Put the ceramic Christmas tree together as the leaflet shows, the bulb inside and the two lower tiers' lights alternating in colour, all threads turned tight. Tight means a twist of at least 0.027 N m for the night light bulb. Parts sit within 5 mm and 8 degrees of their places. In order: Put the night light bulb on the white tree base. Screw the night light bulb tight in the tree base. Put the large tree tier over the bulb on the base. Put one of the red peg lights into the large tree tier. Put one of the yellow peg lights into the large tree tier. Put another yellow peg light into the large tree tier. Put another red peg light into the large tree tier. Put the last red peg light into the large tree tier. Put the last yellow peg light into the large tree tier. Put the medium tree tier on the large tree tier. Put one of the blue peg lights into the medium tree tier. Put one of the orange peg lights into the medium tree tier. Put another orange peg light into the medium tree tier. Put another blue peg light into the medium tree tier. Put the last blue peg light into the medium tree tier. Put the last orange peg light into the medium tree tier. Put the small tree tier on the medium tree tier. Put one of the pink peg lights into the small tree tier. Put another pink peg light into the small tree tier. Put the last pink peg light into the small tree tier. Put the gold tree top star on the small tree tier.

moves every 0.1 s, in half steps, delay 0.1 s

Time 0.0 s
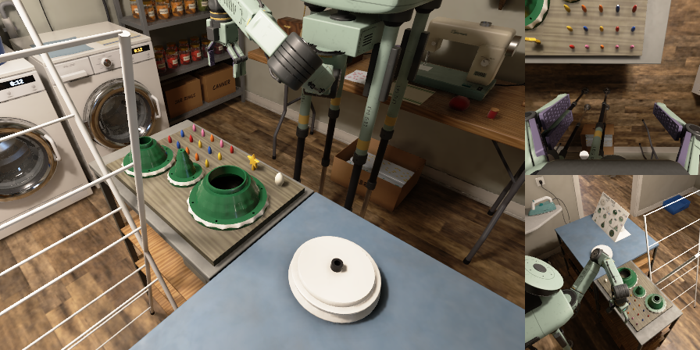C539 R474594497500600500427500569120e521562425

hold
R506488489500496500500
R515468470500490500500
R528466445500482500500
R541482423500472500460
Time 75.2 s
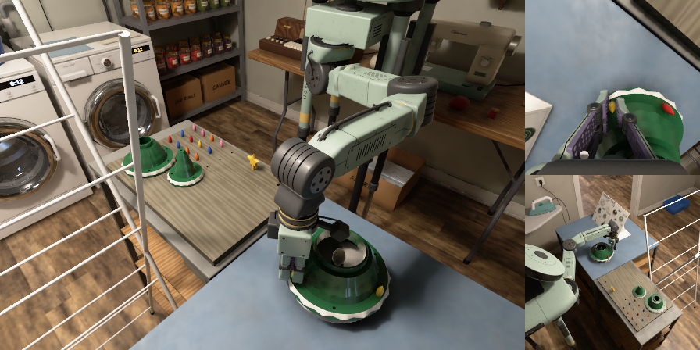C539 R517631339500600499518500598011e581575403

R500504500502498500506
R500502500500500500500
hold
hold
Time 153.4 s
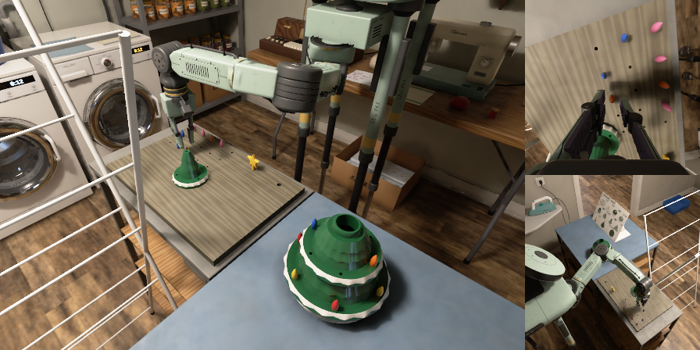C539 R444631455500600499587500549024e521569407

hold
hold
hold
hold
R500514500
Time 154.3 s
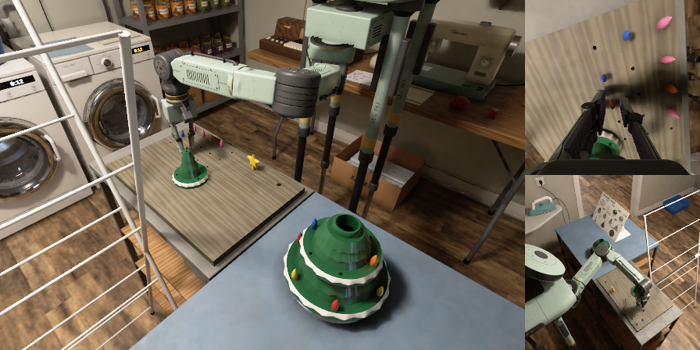C539 R444636455500600499587500550024e521571407

R500508500502500500483
hold
R500502498500500500500
hold
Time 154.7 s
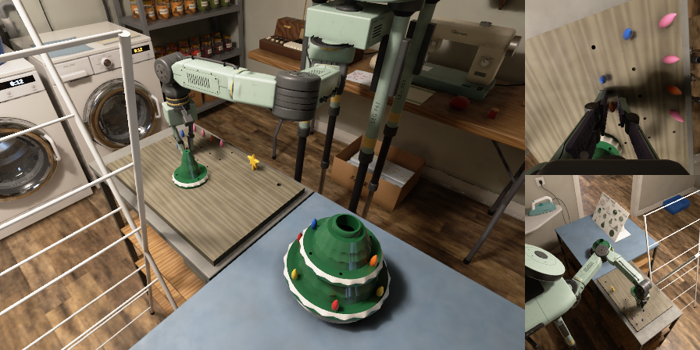C539 R444638455500600500587500550013e521573406

hold
R500478498e501482504
R503454495e509472504
R518436475500496500500e531466498
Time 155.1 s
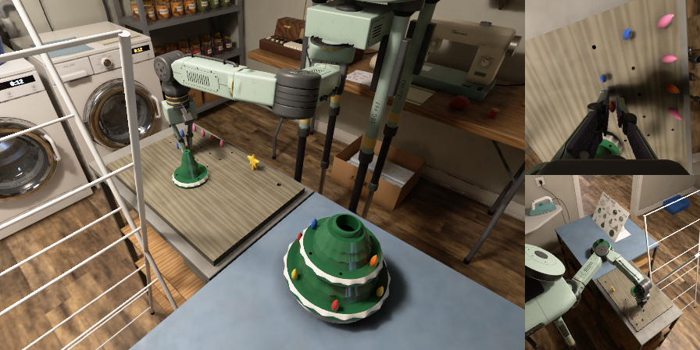C539 R444635454500600500587500549011e521572406

R535434452500492500500e553470491
R550438431500488500500e575474485
R555448424500484498500e581482485
R561454417500482498500e585486487
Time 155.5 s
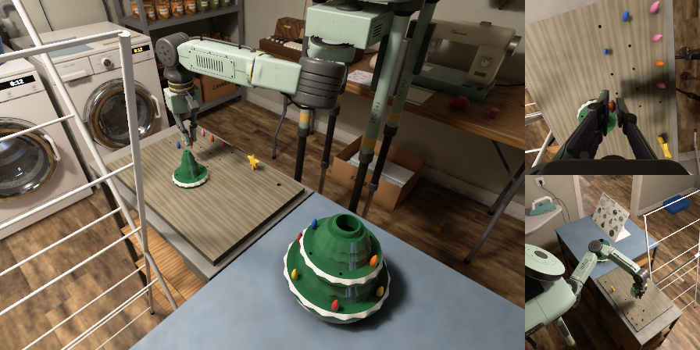C539 R452622444499600500584501555011e532566405

R562458411500480498500e588486492
R564462411500480498500e585490496
R564466413500478498500e580490501
R564468409498476500500e579492503
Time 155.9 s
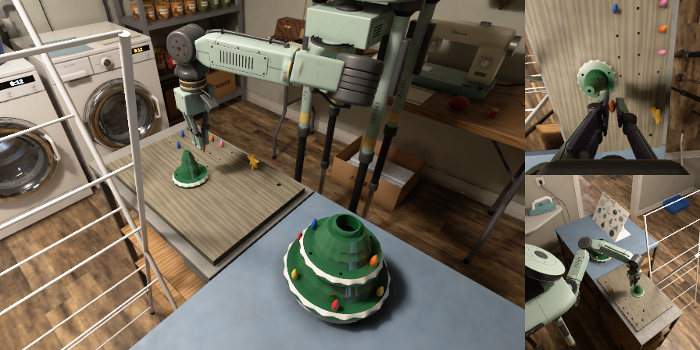C539 R465614426500600501575500566011e549563403

R564470409498476500500e572492507
R564474411500474500500e566496508
R564474409500474498500e563500509
R565476408498474498500e557496512
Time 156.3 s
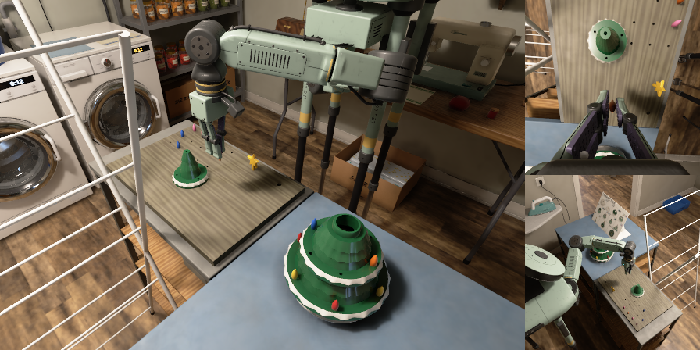C539 R478608407499600501562500579011e565562403

R565478408498474498500e550496513
R567480408498474500500e547498512
R566482410500474500500e541500511
R564484409500476500500e532498511
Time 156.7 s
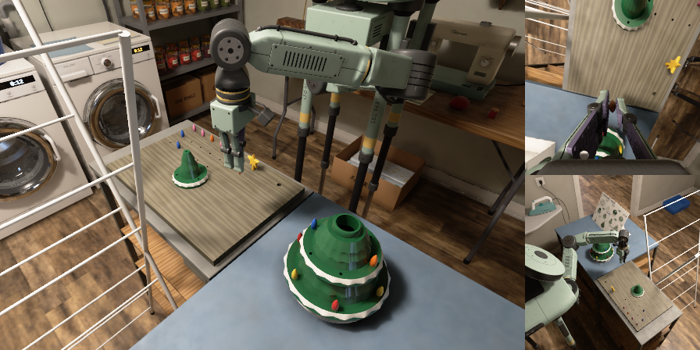C539 R491603388500600500546500589011e576562406

R565484408498476500500e527498510
R567488408498478500500e521500507
R567490408498478500500e516504503
R565496408498480500500e510504502
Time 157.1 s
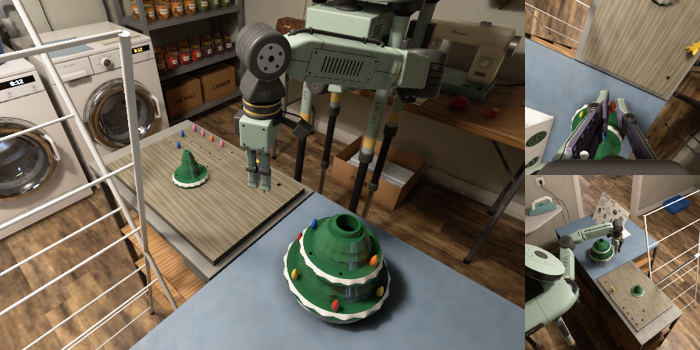C539 R505600368499600501531500595011e582562407

R565500408498482498500e502504500
R564506409498486498500e497506497
R562514413498488500500e493512492
R548528430498492500500e496518491
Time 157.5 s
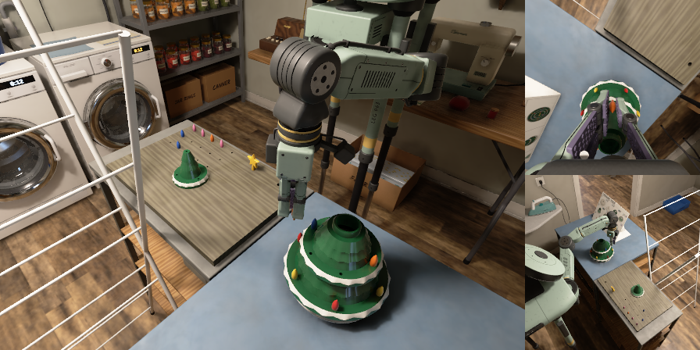C539 R518600349500600501519499598011e583563407

R530538453498496500500e500520492
R513528478
hold
R500500500
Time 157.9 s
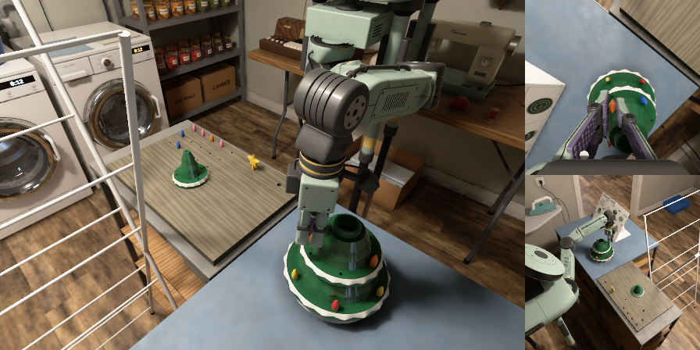C539 R524606341500600500516500599011e583567406

hold
hold
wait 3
R500520500
R500536500
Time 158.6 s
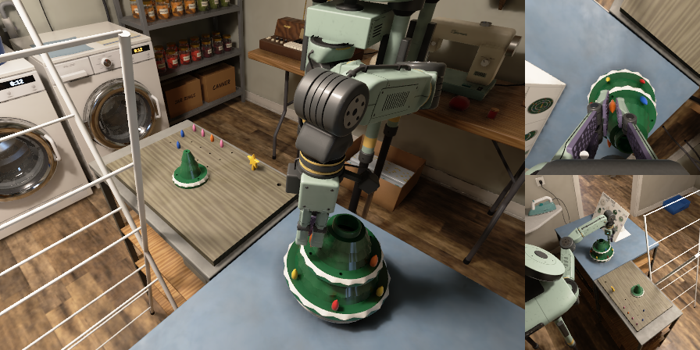C539 R524606341500600500516500599011e583567406

R500544500
R500534500
R500520500
hold
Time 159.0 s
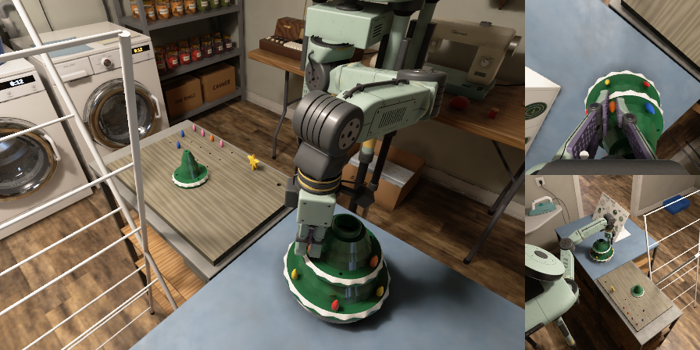C539 R524614341500600500516500599011e585571405

hold
R500502500500500500510
R500502500500500500506
hold
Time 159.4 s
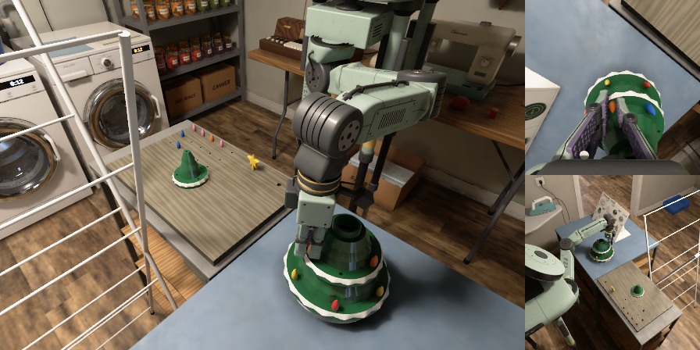C539 R524614341500600500516500599015e585571405

hold
hold
hold
R500478500
R497456505e491472504
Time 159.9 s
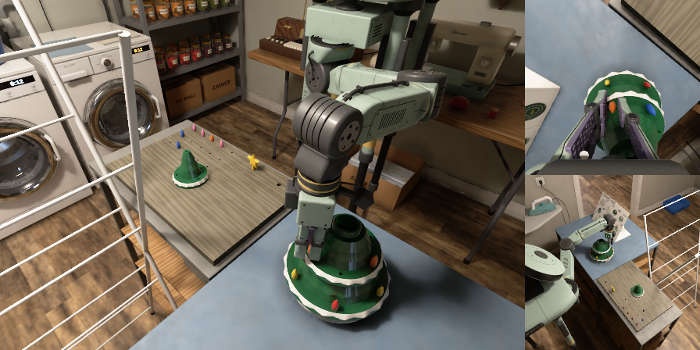C539 R524614341500600500516500599017e585571405

R480444526500502500500e492464509
R463450549500504500507e496470509
R446464570500506500500e500478508
R437476583500506500500e501482506
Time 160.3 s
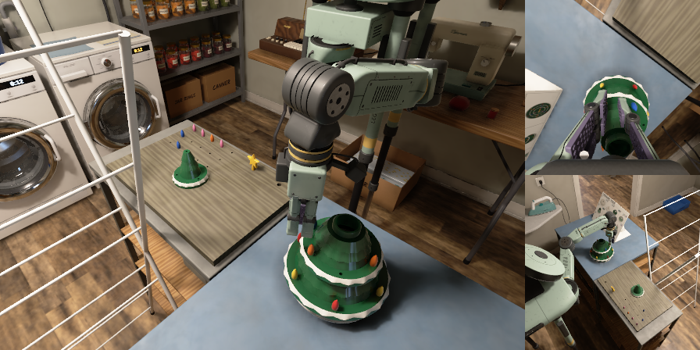C539 R519604348500600500518500598018e584566406

R434490590502508500500e497486503
R433496592502508500500e492490500
R431500594502510500500e486492499
R431504592502510500500e480494496
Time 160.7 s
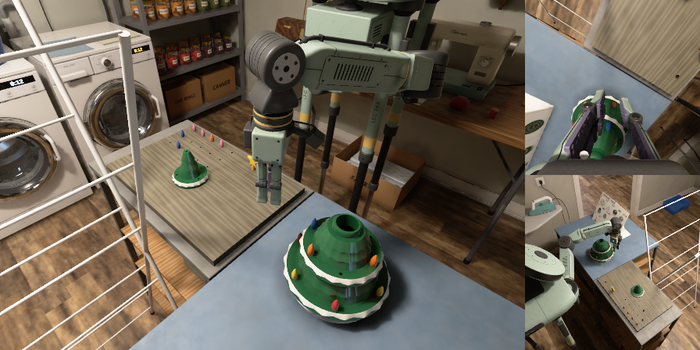C539 R506601366500600499523501597024e583562407

R431506594502510500500e475492495
R434508590502510500500e471494492
R433510592502512500500e465496491
R434514590502512500500e459496491
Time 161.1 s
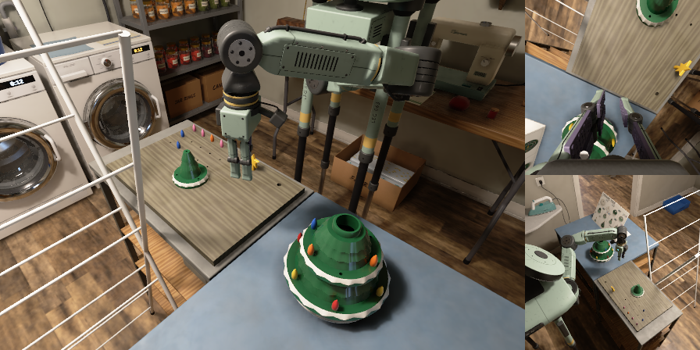C539 R492603385500600500530500595024e579561407

R434514590500512500500e453494492
R432516590500512500500e447494491
R434516588502512500500e442496492
R434520588502512500500e438498493
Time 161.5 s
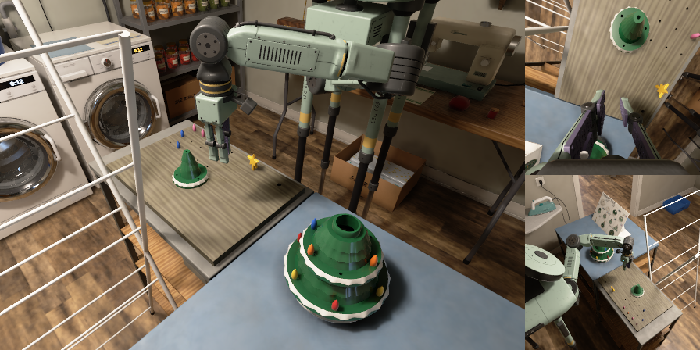C539 R478606404501600499539500592024e569559405

R434520586502512502500e436498494
R434520588502512502500e431496497
R434522590502512500500e420516493
R434526590500512500500e410534491
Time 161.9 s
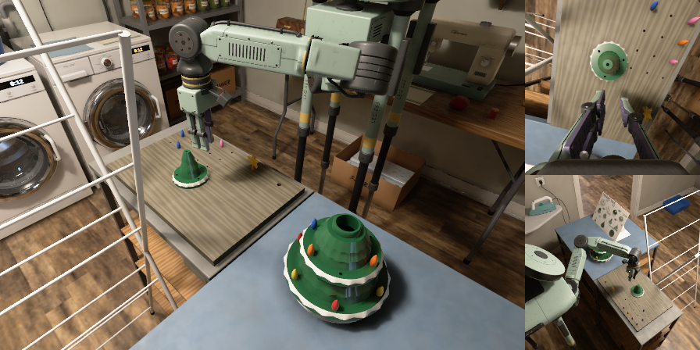C539 R465610422500600500546500589024e555558404

R434530586500510502500e413530498
R436532587500508502500e414514508
R436534587500508500500e413508516
R437536583502508500500e414510520
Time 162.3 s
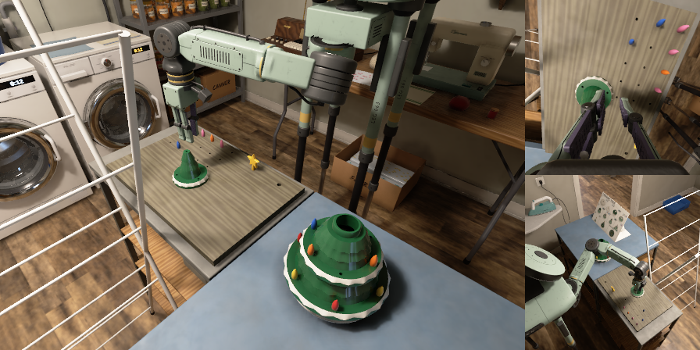C539 R452616441500600500552500585024e536563404

R440546581502508500500e417514523
R445552576500506502500
R457554558500504502500
R474550535
